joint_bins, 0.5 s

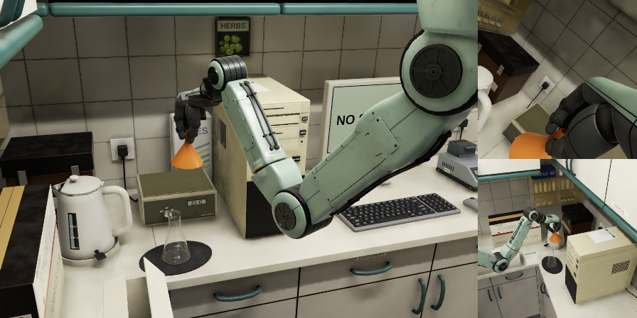R joints 23 33 107 -5 -89 5, 703 -267 373, 21 -12 -97, 84 -49 24, 4, tips 19 42 148, 31 65 149, 8 67 149, -13 52 67. Torso joints 791. Camera 60 656 758, 43 -82 -38, -88 -47 1

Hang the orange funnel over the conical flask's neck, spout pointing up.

111 102 105 114 175 147 0 129 130 128 128 128 128 128 128 128 128 128 128 128
